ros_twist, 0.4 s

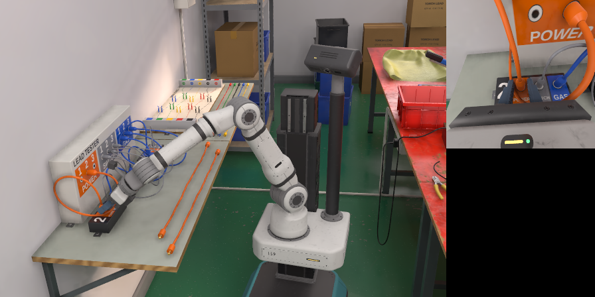R 442 -558 63, 11 -75 -66, -99 -14 0, 28. Base. Camera 1663 315 897, -86 -31 -41, -31 95 -5

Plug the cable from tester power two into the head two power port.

twist: {linear: {x: -0.011, y: 0.104, z: 0.077}, angular: {x: 0.00, y: 0.03, z: 0.15}}
gripper: {position: 0.028}
cmd_vel: {linear: {x: 0.000, y: 0.000}, angular: {z: 0.000}}
